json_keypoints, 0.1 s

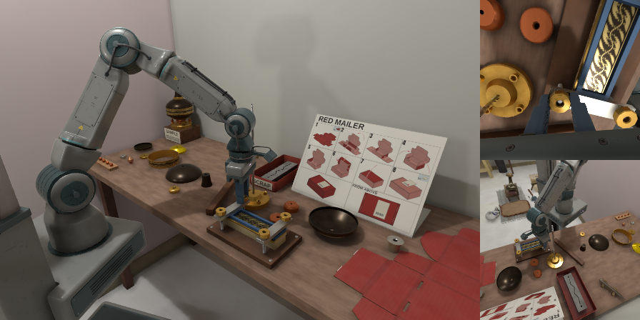R 269 -415 79, 1 0 -100, -100 7 -1, 27. Base. Camera -451 -652 528, 87 29 -40, 31 -95 -3
{"arm": {"points": [267.9, -415.1, 199.0, 291.9, -416.5, 79.1, 245.5, -413.2, 78.9]}, "base": [0.0, 0.0, 0.000]}

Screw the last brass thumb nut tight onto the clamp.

{"arm": {"points": [268.3, -416.0, 199.9, 277.9, -416.5, 79.9, 258.0, -414.3, 79.9]}, "base": [0.0, -0.1, 0.000]}
